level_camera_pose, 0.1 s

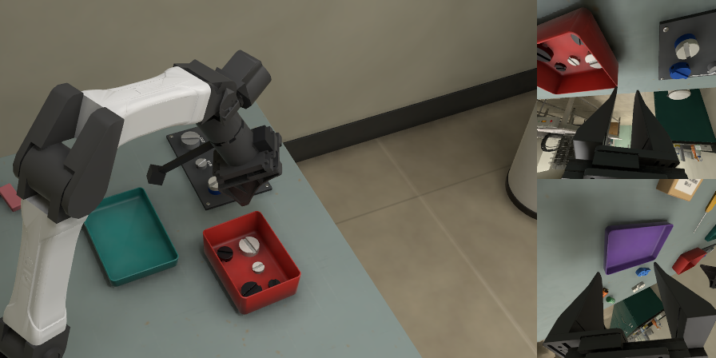R 53 1029 341, 1 81 59, -67 -44 60, 75. L 23 1044 909, 48 87 4, 0 -5 100, 26. Camera 1120, 5 74 67, 100 -6 0
R513757335501581559433456560075 L506761477548587504500495600026

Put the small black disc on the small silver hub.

L509760468554584507491497600026
